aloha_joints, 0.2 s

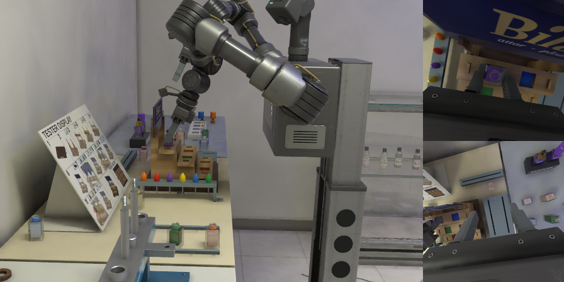R joints 150 44 -115 129 -75 20 -7, 458 -290 333, 42 0 -91, 0 -100 0, 62. L joints 123 -7 -108 116 -69 -2 32, 461 -15 160, 43 -1 -90, -1 -100 0, 32. Torso joints 713. Base. Camera 317 1530 529, 0 -97 -24, -100 -1 2
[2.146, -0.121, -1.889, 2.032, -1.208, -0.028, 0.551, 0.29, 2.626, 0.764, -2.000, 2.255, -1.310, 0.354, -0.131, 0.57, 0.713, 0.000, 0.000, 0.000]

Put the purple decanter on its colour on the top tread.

[2.140, -0.123, -1.893, 2.035, -1.208, -0.036, 0.555, 0.00, 2.626, 0.764, -2.000, 2.256, -1.310, 0.354, -0.130, 0.57, 0.713, 0.000, 0.000, 0.000]
